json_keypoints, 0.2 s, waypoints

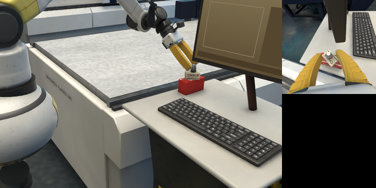R 772 -25 116, 29 -64 -71, -91 -41 0, 50. Camera -118 -939 553, 51 75 -41, 83 -56 1
{"arm": {"points": [737.0, 52.2, 201.4, 804.0, -10.4, 116.5, 740.5, -39.3, 116.3]}}

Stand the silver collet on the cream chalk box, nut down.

{"arm": {"points": [727.7, 71.2, 222.4, 794.7, 8.8, 137.5, 731.5, -20.2, 137.3]}}
